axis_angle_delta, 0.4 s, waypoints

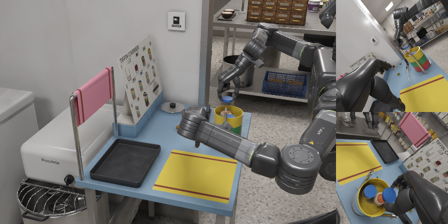R 394 -56 1023, -1 0 -100, 88 47 0, 25, tips 15 19 124, 15 73 125, 7 45 63, -10 42 56, -22 41 51. L 449 249 1029, 9 -49 -86, -15 85 -50, 96, tips 15 12 123, 21 -106 124, 4 -106 125, -13 -107 122, -28 -104 102. Base. Camera 234 1314 1642, 26 -85 -45, -96 -29 0

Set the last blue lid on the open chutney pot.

right position: 0.0 0.0 -2.0; rotation: 0.18 -0.34 -0.92 0.1; gripper: 1.0; thumb: 0.1 1.0 -0.2; index: 0.1 -1.0 -0.2; middle: 0.0 0.0 0.0; ring: -0.1 0.0 0.0; little: 0.0 0.0 0.0
left position: 0.0 0.0 0.0
base: 0.0 0.0 0.0
